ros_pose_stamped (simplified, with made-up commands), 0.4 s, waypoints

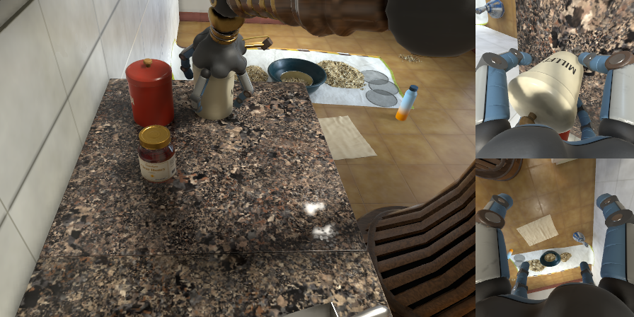R 531 -452 264, 10 0 -100, 71 -70 7, 195, tips 0 -110 179, 109 0 179, 0 109 179, -109 0 179. L 804 61 68, 18 -33 -93, -93 25 -27, 124, tips 0 73 178, 71 0 179, 0 -71 179, -71 0 179. Camera 628 849 554, 9 -74 -67, -98 -18 6
right_pose: {position: {x: 0.5307, y: -0.4519, z: 0.2644}, orientation: {x: 0.922, y: 0.385, z: 0.046, w: 0.019}}
right_gripper: {position: 0.1954}
right_thumb: {thumb_x: 0.0000, thumb_y: -0.1096, thumb_z: 0.1789}
right_index: {index_x: 0.1094, index_y: 0.0000, index_z: 0.1790}
right_middle: {middle_x: 0.0000, middle_y: 0.1094, middle_z: 0.1790}
right_ring: {ring_x: -0.1094, ring_y: 0.0000, ring_z: 0.1790}
left_pose: {position: {x: 0.8042, y: 0.0605, z: 0.0678}, orientation: {x: 0.584, y: -0.789, z: 0.189, w: 0.023}}
left_gripper: {position: 0.1241}
left_thumb: {thumb_x: 0.0000, thumb_y: 0.0729, thumb_z: 0.1784}
left_index: {index_x: 0.0714, index_y: 0.0000, index_z: 0.1788}
left_middle: {middle_x: -0.0002, middle_y: -0.0708, middle_z: 0.1787}
left_ring: {ring_x: -0.0714, ring_y: 0.0002, ring_z: 0.1788}

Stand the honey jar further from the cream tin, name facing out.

right_pose: {position: {x: 0.5309, y: -0.4519, z: 0.2644}, orientation: {x: 0.922, y: 0.385, z: 0.046, w: 0.019}}
left_pose: {position: {x: 0.8045, y: 0.0609, z: 0.0785}, orientation: {x: 0.584, y: -0.789, z: 0.189, w: 0.023}}
left_gripper: {position: 0.1369}
left_thumb: {thumb_x: 0.0000, thumb_y: 0.0788, thumb_z: 0.1783}
left_index: {index_x: 0.0794, index_y: 0.0000, index_z: 0.1787}
left_middle: {middle_x: -0.0002, middle_y: -0.0791, middle_z: 0.1786}
left_ring: {ring_x: -0.0794, ring_y: 0.0003, ring_z: 0.1787}
